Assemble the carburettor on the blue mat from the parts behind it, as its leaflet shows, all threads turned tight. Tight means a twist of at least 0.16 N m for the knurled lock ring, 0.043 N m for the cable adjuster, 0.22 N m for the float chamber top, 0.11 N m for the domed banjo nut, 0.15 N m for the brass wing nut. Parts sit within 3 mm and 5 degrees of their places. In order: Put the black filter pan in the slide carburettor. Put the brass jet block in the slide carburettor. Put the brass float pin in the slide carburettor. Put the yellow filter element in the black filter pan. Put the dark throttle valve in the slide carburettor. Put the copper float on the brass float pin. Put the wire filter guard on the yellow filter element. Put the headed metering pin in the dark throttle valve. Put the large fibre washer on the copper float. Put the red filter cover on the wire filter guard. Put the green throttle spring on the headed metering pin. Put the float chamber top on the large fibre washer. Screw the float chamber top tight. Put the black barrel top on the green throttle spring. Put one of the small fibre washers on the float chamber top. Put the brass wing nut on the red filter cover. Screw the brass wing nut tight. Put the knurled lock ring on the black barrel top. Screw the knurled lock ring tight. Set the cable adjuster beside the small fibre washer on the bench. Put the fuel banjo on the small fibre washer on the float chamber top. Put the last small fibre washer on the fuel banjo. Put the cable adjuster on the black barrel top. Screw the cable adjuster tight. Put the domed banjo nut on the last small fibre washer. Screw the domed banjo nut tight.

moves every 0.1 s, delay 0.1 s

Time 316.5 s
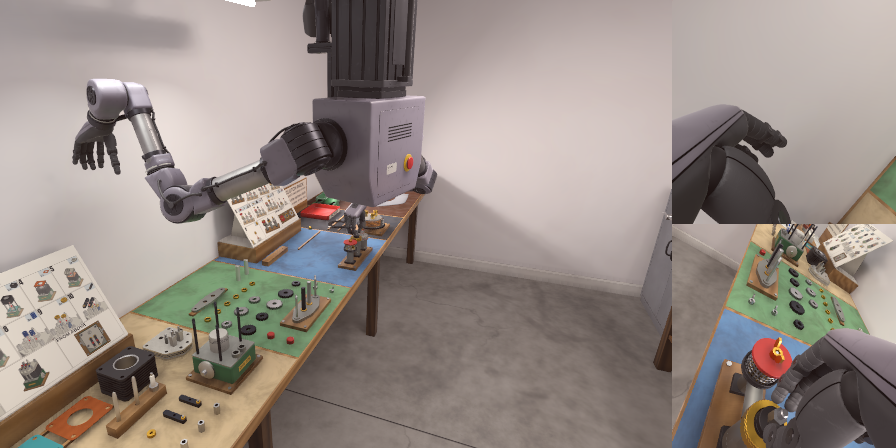C521 R523671674500600500432500427018t515530624i522563626m505564625r489540566l473538559e583602632 L340567529500600500580500440096t515512623i526395624m505394625r484394622l460398603e403583497

R500500500500503500500t500504500i499494500m500495500
R500500500500503500500t500504500i499494500m500495500
R500500500500503500500t500504500i499494500m500495500
R500500500500502500500t500499500i500498499m500495500
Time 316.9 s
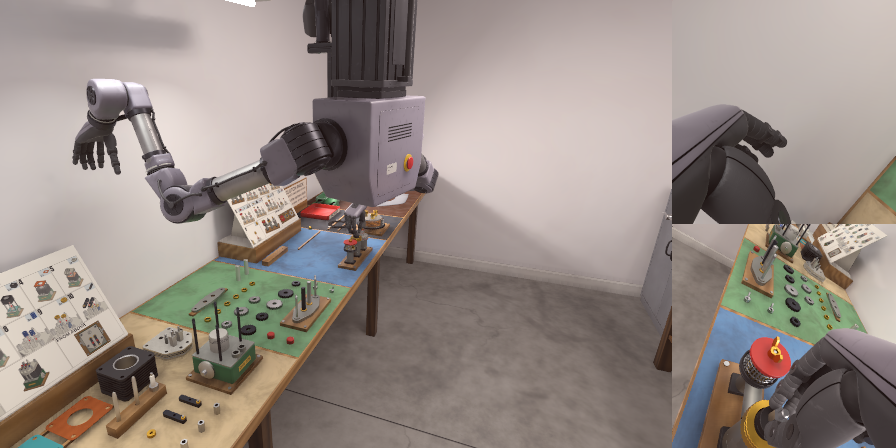C521 R523671674500600500429500430010t515533625i521557626m505558625r489540566l473538559e584601632 L340567529500600500580500440096t515512623i526395624m505394625r484394622l460398603e403583497

R500500500500506500500m500495500
R499500500500524500500t501506499i500495499m500499499
R499500500500541500500t501512497i499493499m500498498r500500498l500500498
R499501501500547500500t502517495i499491497m500497497r500500497
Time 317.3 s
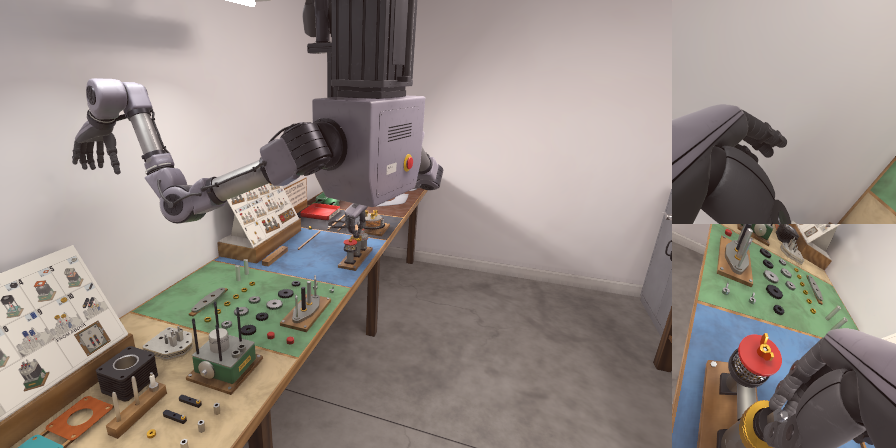C521 R523671674501600500410501457008t515533625i521556626m505556625r489540566l473538559e593595631 L340567529500600500580500440096t515512623i526395624m505394625r484394622l460398603e403583497

R498501501500547500500t502517494i499490496m500495497l500500497
R498501501501544500500t502516495r500500497
R498500501501540501500t502515495r500500497l500500498
R498500501501538502500m500497499l500500498
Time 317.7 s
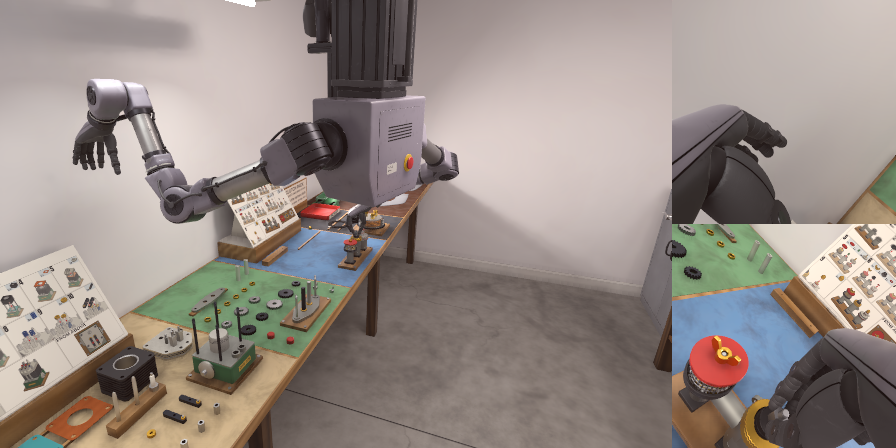C521 R522672674502600499402502520007t514534624i521556626m505555624r489540562l473538556e604588626 L340567529500600500580500440096t515512623i526395624m505394625r484394622l460398603e403583497

R498500502501539501500r500500497l500500498
R499500502501542501500
R499500502501544500500r500501497l500501498
R500500503501548500500
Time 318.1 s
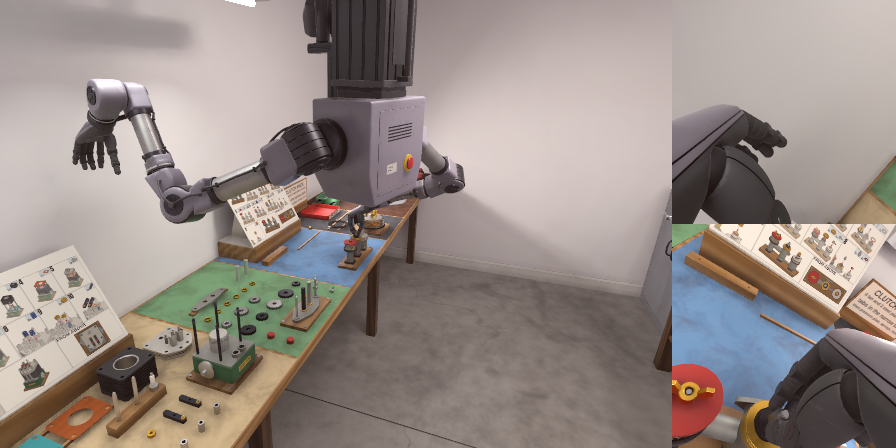C521 R522672674500600499431501572007t514533624i521556626m505555624r488541558l473538554e604601613 L340567529500600500580500440096t515512623i526395624m505394625r484394622l460398603e403584497

R500500503501552500500
R501500503501553499500t503516495m500498499r500501499l500501498
R501500503501554499500
R502500502501555499500
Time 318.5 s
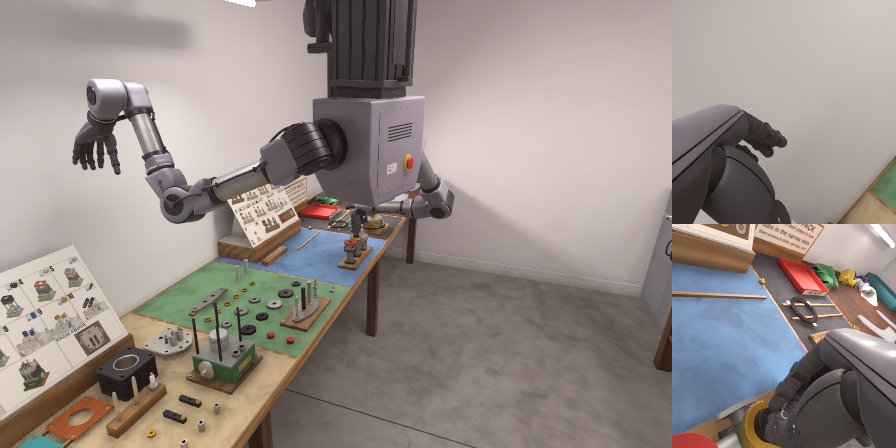C521 R523672675499600499501501600007t514533624i521555626m505554624r488542557l472539551e587620598 L340567529500600500580500440096t515512623i526395624m505394625r484394622l460398603e403584497

R502500502501554499500
R502500501500553499500
R502500500500555499500
R503500500500555498500
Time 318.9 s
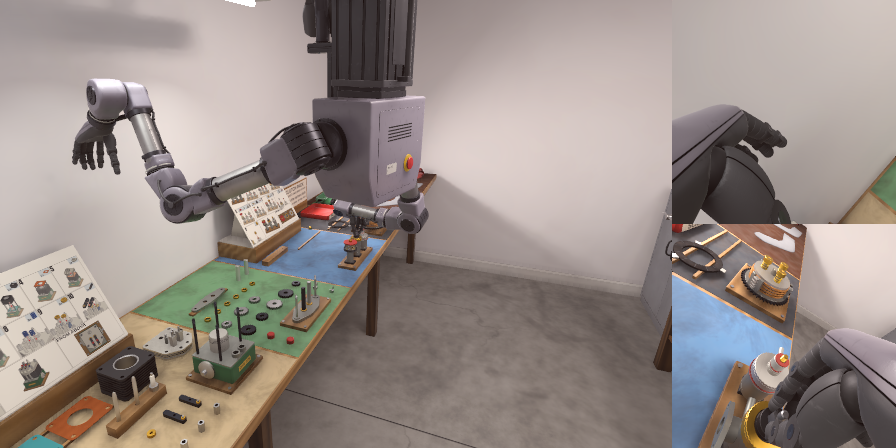C521 R523672675498600500572501569007t514533624i521555626m505554624r488542557l472539551e563629598 L340567529500600500580500440096t515512623i526395624m505394625r484394622l460398603e403584497

R502500500499545498500
R502500500499525498500
hold
R502500500500502499500
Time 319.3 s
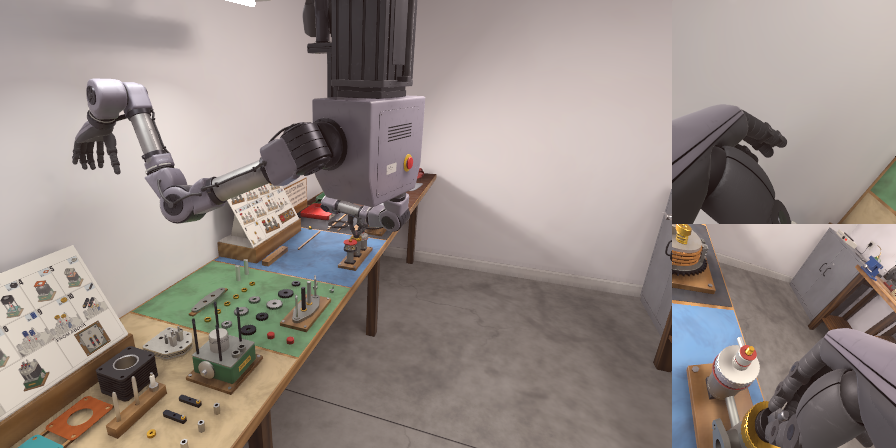C521 R523672675499600500594500534007t514533624i521555626m505554624r488542557l472539551e553629603 L340567529500600500580500440096t515512623i526395624m505394625r484394622l460398603e403584497

hold
hold
R501500500500501499500t503510497i500495498m500499500
R500500499500503500500t500502500i500499500m500499500
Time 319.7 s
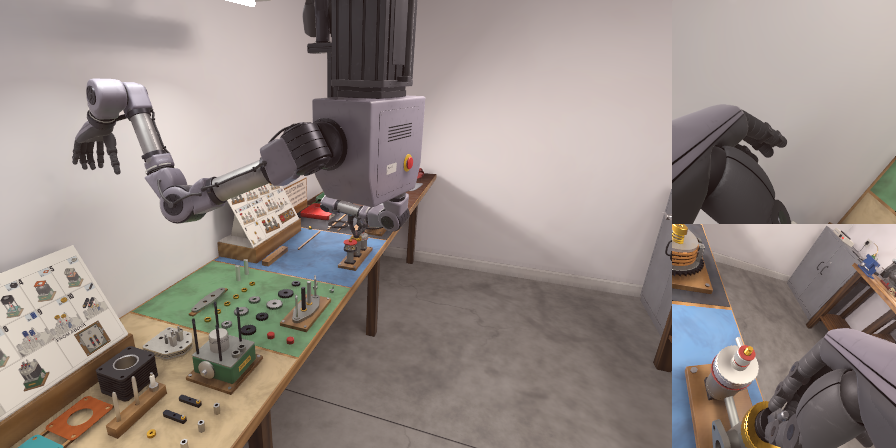C521 R523672675500600501594500533007t514533624i521555626m505555624r488542557l472539551e552629604 L340567529500600500580500440096t515512623i526395624m505394625r484394622l460398603e403583497

R499500499499504500500t500499500i500501500m500501500
R499500499499504500500
R499500499500503500500t500499500m500501500
R499500500500499500500t500499500i500501500m500502500
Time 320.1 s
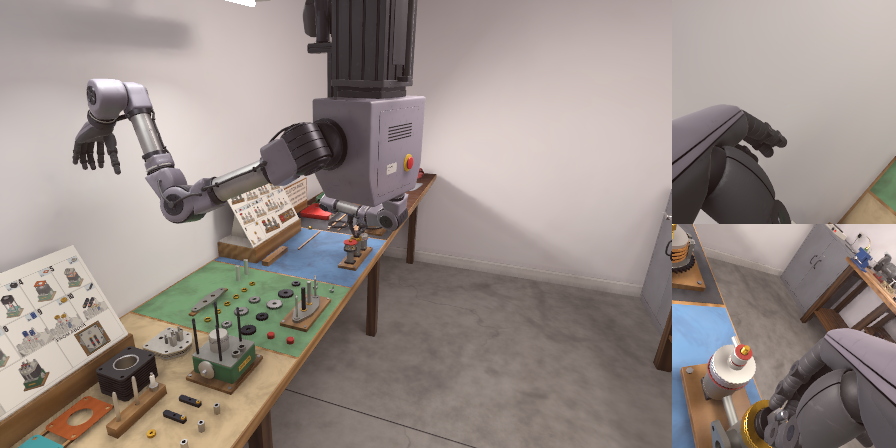C521 R523672674499600500596500528010t514531625i521557626m505556624r488542557l472539551e551628604 L340567529500600500580500440096t515512623i526395624m505394625r484394622l460398603e403583497

R499500501500481500500t500496500i500504500m500505500
R499500500500461500500t501495499i501510499m500509500r500499504l500499503
R501501499500452500500t501497499i501508499m500509500r500499505l500498505
R500500500500449500500t501500500i500504500m500505501r500499505l501498505
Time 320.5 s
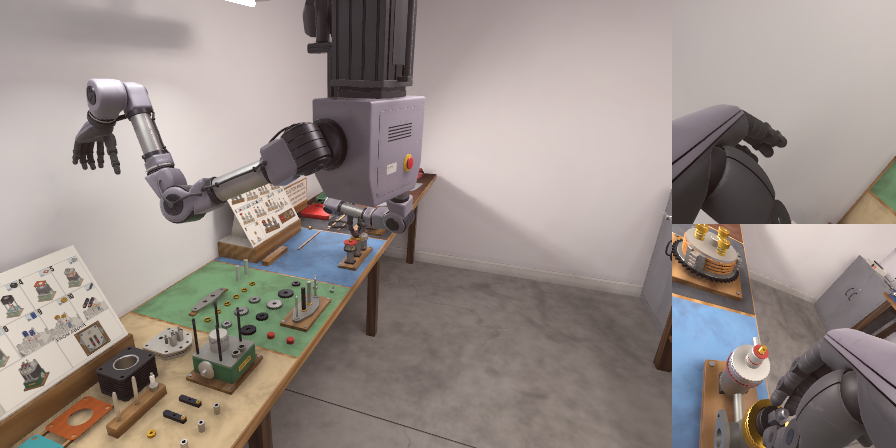C521 R523672674500600500574501568023t515527624i522565625m505564624r488541560l473538554e561629598 L340567529500600500580500440096t515512623i526395624m505394625r484394622l460398603e403583497

R500500500501448500500t500502500m500501501r500499505l500499505
R500500499501448501500i500499500r500499504
R500500500500450501500t500501500
R499499500500448501500r500500502l500500501
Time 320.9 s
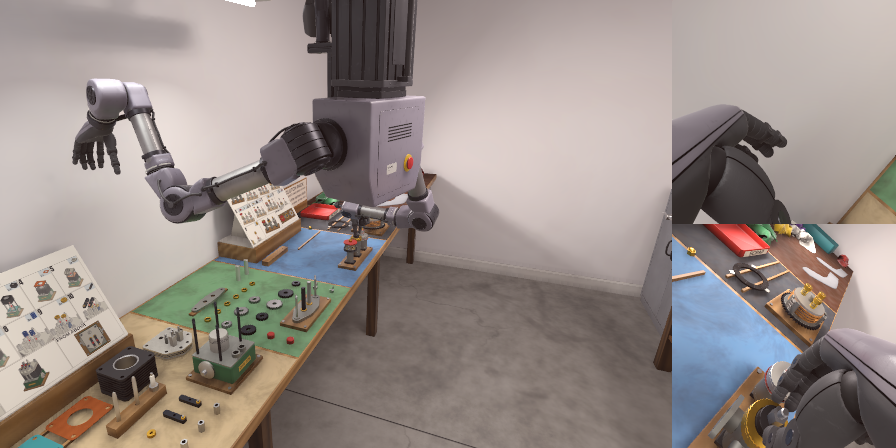C521 R523672674501600500507500600021t515529624i522565625m505565625r489540565l473537559e584622597 L340567529500600500580500440096t515512623i526395624m505394625r484394622l460398603e403583497

R499499499500448501500
R500499499500449501500
R500500499499449501500
R500500500499450501500
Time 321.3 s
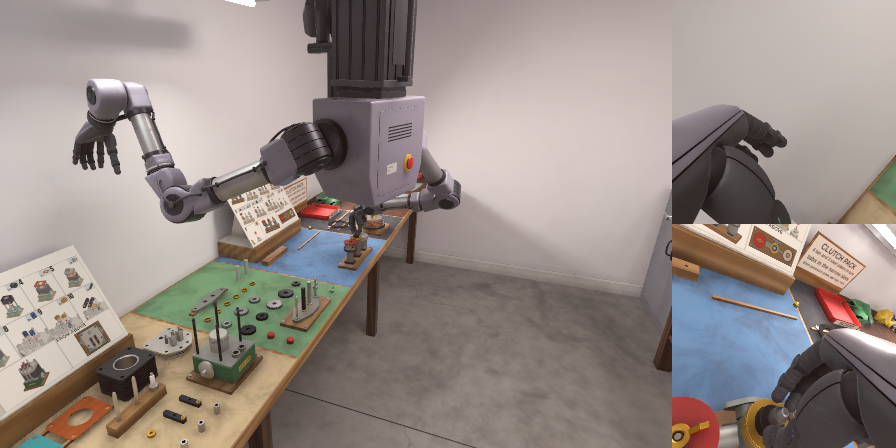C521 R523672674501600500436501577021t515529624i522565625m505565625r489540566l473537559e603603610 L340567529500600500580500440096t515512623i526395624m505394625r484394622l460398603e403583497

R500499500499455501500
R501499501500460501500
R501500501499463500500
R501500501499464500500
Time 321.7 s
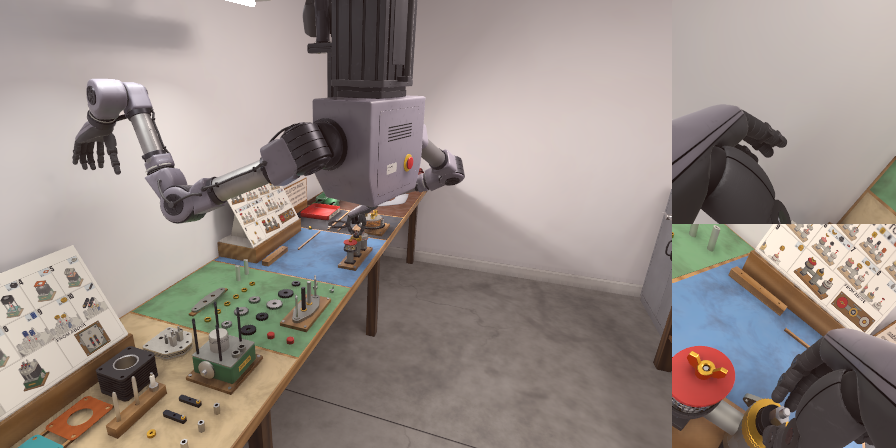C521 R523672674501600500403501525021t515529624i522565625m505565625r489540566l473537559e605589625 L340567529500600500580500440096t515512623i526395624m505394625r484394622l460398603e403583497

R499498500499462500500
R500498500499458500500
R499498499499453501500
R498498499499464501500t500503500i500497500m500496500
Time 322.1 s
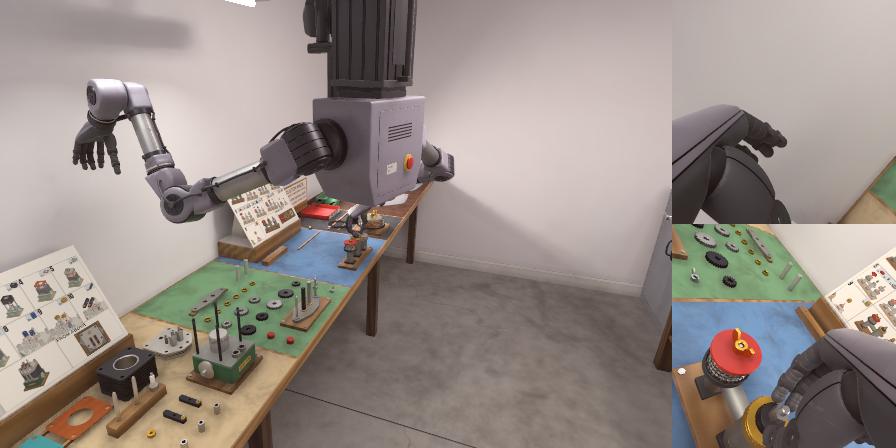C521 R523672674501600501407501464021t515529624i522565625m505565625r489540566l473537559e596592631 L340567529500600500580500440096t515512623i526395624m505394625r484394622l460398603e403584497

R499499499t500504500i500495500m500495500
R501500500499498500500t500504500m500495500
R501500500499503500500t500504500i500495500m500495500
R499500500499504500500t500504500i500495500m500495500
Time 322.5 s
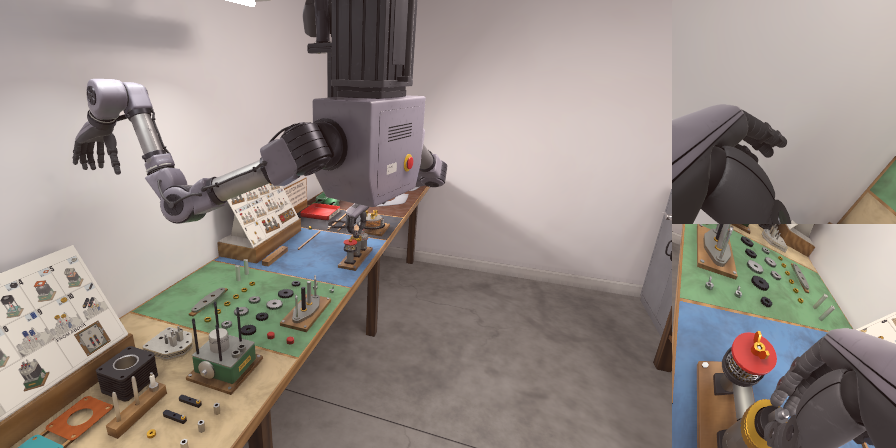C521 R523672674500600500411500454012t515533624i522560625m505559626r489540566l473537559e593595631 L340567529500600500580500440096t515512623i526395624m505394625r484394622l460398603e403584497

R498500499500504500500t500504500i500495500m500495500
R498500499500504500500t500499500i500499500m500494500
R498500499500504500500t501505499i500498499m500498499
R498501500500515500500t501512497i500496499m500497498r500500498l500501499
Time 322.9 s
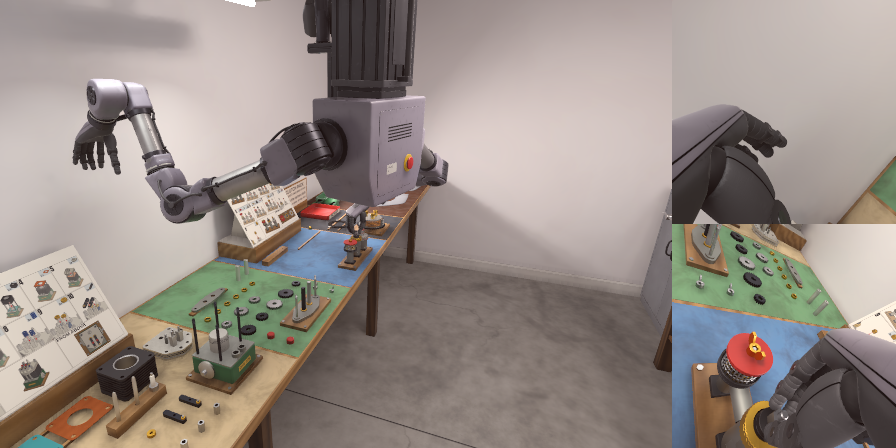C521 R522671674500600500409500459010t515531625i521557625m505555626r489540566l473537559e594594631 L340567529500600500580500440096t515512623i526395624m505394625r484394622l460398603e403583497

R499501501500532499500t502515496i500495499r500500497l500500497
R500501501500542499500t501515495i500495498m500496498
R499501500500542501500t502515495i499493497m500496497r500500497l500500498
R498500500501539501500i499492497m500495497r500500497l500500498
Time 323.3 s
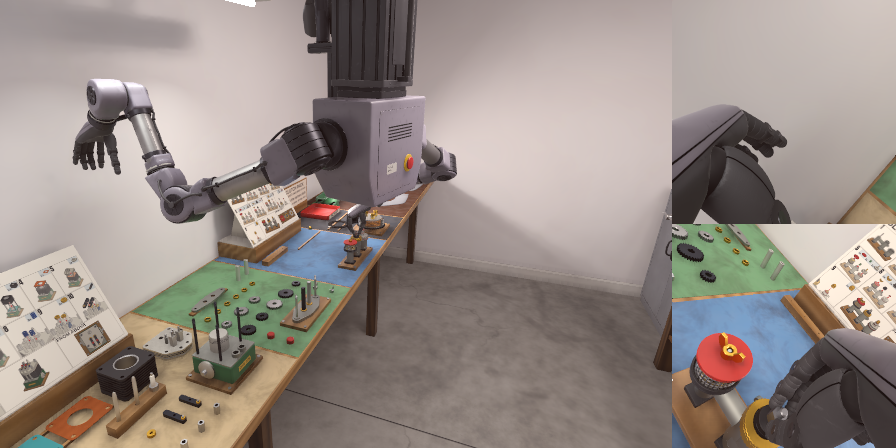C521 R522672674502600499401502511006t514534624i521557625m505554624r489540563l473537556e603588628 L340567529500600500580500440096t515512623i526395624m505394625r484394622l460398603e403583497

R498500500501540501500m500496498l500500498
R498500501501542501500t503515495r500500497l500500498
R498500502501542501500l500501498
R498500502501547501500
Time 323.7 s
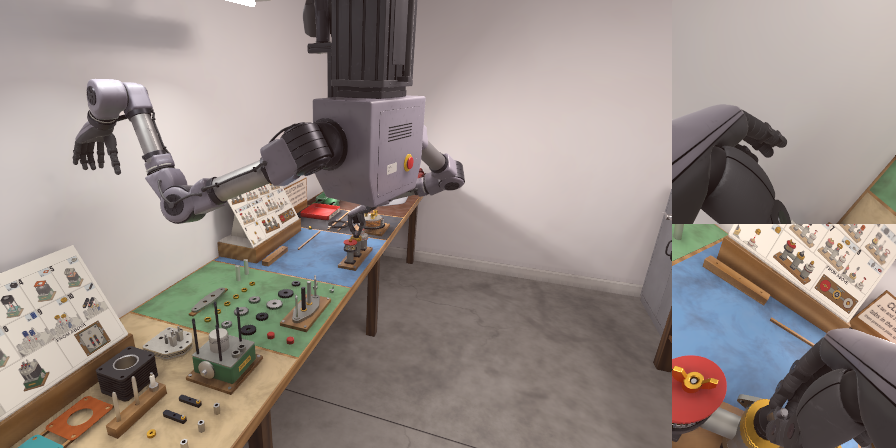C521 R522672674501600499424501565006t514534624i521556625m505553624r489540559l473538554e605598615 L340567529500600500580500440096t515512623i526395624m505394625r484394622l460398603e403584497

R499500502501551500500r500501498l500501498
R500500502501554500500
R500500503501555500500
R501500503501555499500m500498499r500501498l500501499
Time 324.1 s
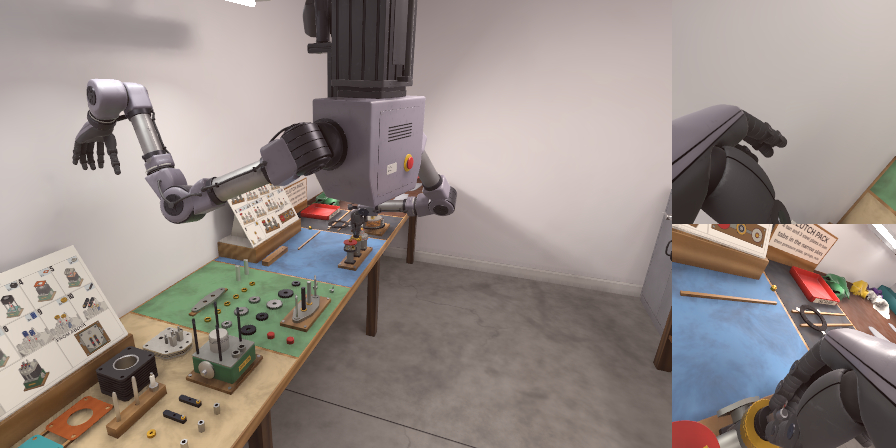C521 R523672675499600499490501600006t514533624i521556625m505553624r488541557l473539552e590618600 L340567529500600500580500440096t515512623i526395624m505394625r484394622l460398603e403584497

R501500502501556499500
R501500501500556499500
R502500501500555499500
R502500501500555498500
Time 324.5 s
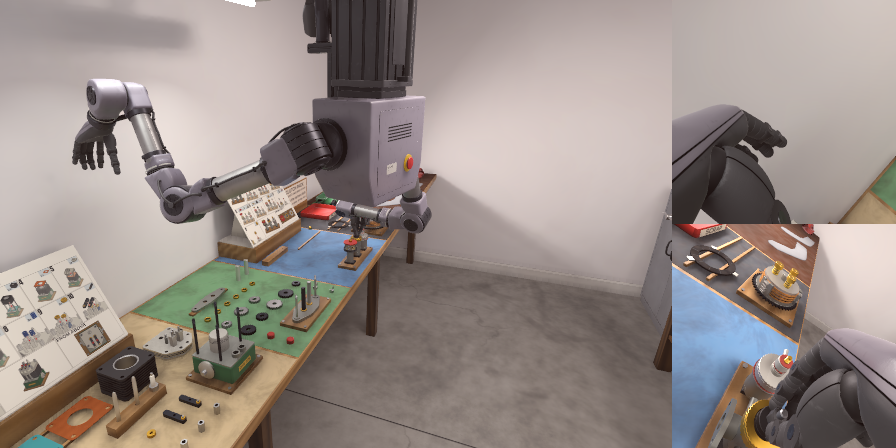C521 R523672675498600500565501576006t514533624i521556625m505553624r488542556l472540551e566629597 L340567529500600500580500440096t515512623i526395624m505394625r484394622l460398603e403584497

R502500500500553498500
R501499501500535498500t505516495r500501500l500501500
R501500501500514499500
hold
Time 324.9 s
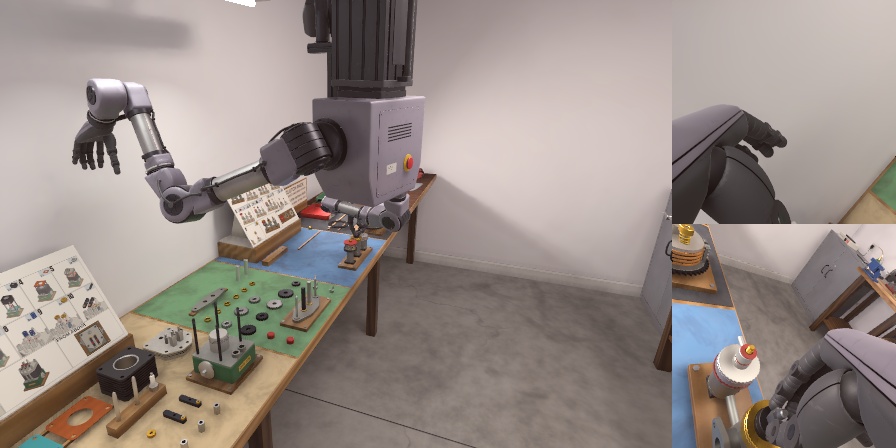C521 R523672674499600500594501534006t514533624i521556625m505553624r488543556l472540551e553629603 L340567529500600500580500440096t515512623i526395624m505394625r484394622l460398603e403584497

hold
R501500501500502499500t503513496i500495498m500499499
R500500501500503499500t501505499i500498499m500499500
R499500501500504500500t500499500i500500499m500501500
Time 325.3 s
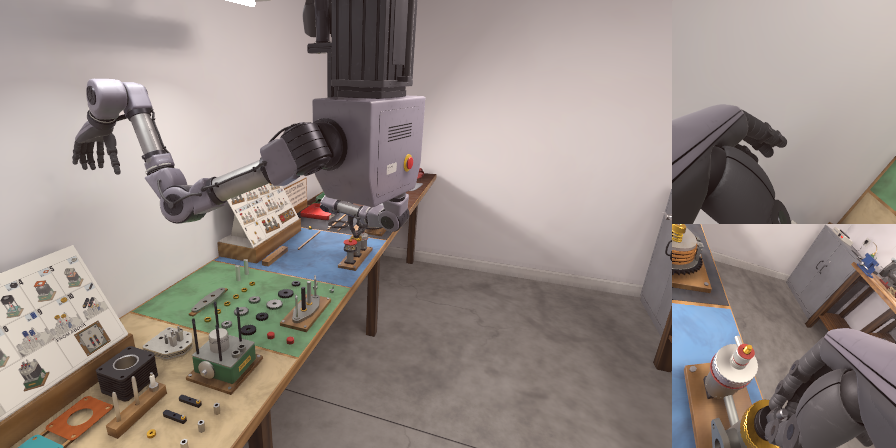C521 R523672674500600500595500532007t514533624i521557625m505553624r488543556l472541551e552629603 L340567529500600500580500440096t515512623i526395624m505394625r484394622l460398603e403584497

R499500500500504500500i500501500
R499500500500503500500t500499500m500501500
R499500500500499500500t501499500i500501500m500501500
R500500501499480500500t501497500i500502500m500503500
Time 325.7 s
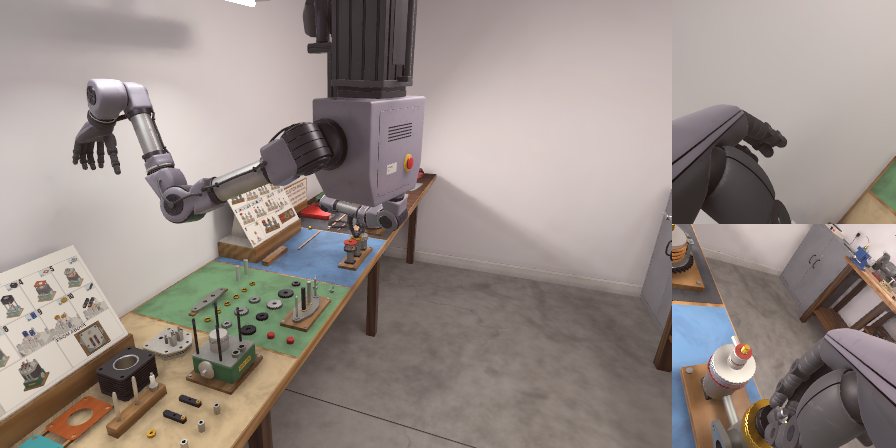C521 R523672674500600501596500529010t514531625i521558625m505555624r488543556l472541551e551629604 L340567529500600500580500440096t515512623i526395624m505394625r484394622l460398603e403583497

R500500501500458500500t501495500i501507500m500509500r500499502l500499502
R500500500500447500500t500497500i501507500m500511500r500498506l500499504
R499500499500444500500t500499500i500505500r500497507l500499504
R499500500501444500500t500501500i500501500m500503501r500498506l500499504
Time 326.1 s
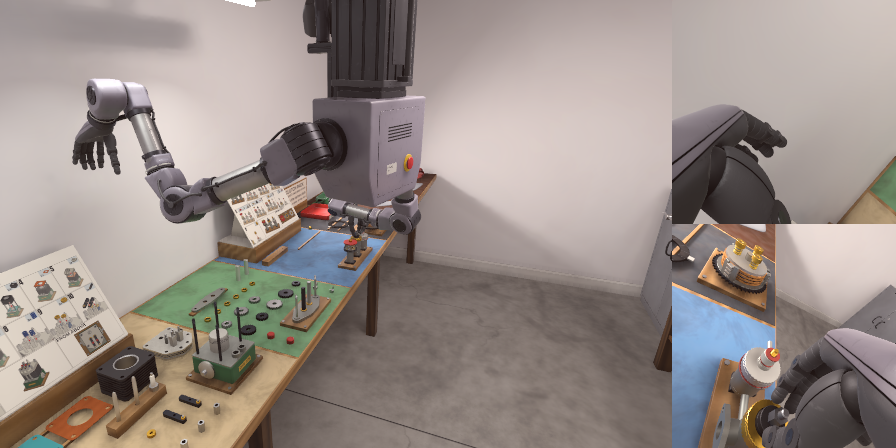C521 R523672675500600499554501584023t515528625i522565625m505566624r489541561l472539555e568628596 L340567529500600500580500440096t515512623i526395624m505394625r484394622l460398603e403583497

R500500499501445501500m500499501r500499504l500499504
R500500499500444501500r500500503l500499503
R500499499500445501500l500499502
R500499499500444501500l500499501
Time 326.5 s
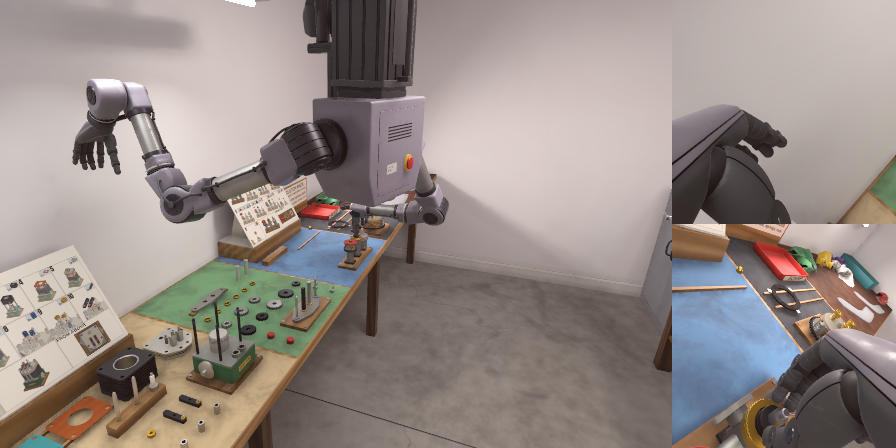C521 R522672674501600500476500597022t515528625i522565625m505565625r489540565l473538559e593616601 L340567529500600500580500440096t515512623i526395624m505394625r484394622l460398603e403583497

R500500499499446501500
R500500500499450501500
R500499500499455501500
R501500500499459501500
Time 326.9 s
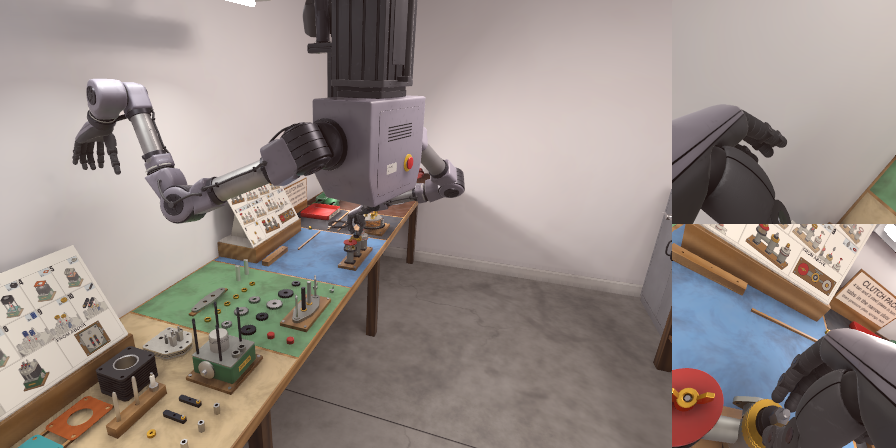C521 R522672674501600500417501555021t515528625i522565625m505565625r489540566l473538559e606596617 L340567529500600500580500440096t515512623i526395624m505394625r484394622l460398603e403583497

R501500501499461500500
R501499501499463500500
R500499500499462500500
R500499500499460500500
